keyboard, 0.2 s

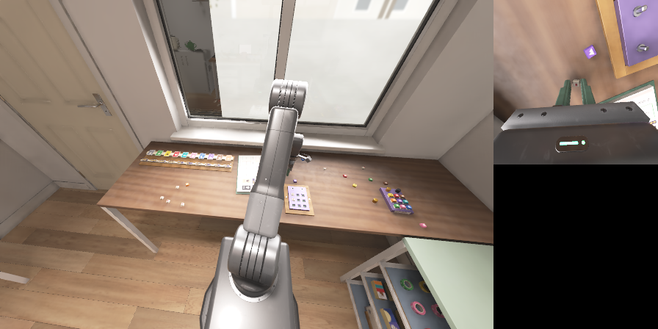R 242 715 664, 0 100 0, -43 0 -90, 19. Base. Camera 739, 0 70 71, 100 0 0

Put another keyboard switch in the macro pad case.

> a1 x19
